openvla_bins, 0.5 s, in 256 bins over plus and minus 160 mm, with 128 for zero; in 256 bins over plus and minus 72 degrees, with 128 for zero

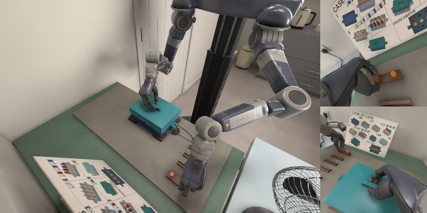R -28 -7 769, 30 84 46, -61 54 -58, 11, tips 16 33 125, 24 59 126, 6 59 125, -10 43 56, -21 40 53. L 95 287 573, -2 72 70, 39 -64 66, 28, tips 15 -25 124, 24 -68 125, 6 -69 125, -10 -40 66, -22 -39 59. Base. Camera 656, 2 -72 -70

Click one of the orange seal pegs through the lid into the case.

128 137 137 127 128 128 0 128 128 128 128 128 128 128 128 128 128 128 128 128 128 128 128 132 132 128 128 128 30 128 123 128 128 135 128 128 136 128 128 128 128 128 128 128 128 128 128
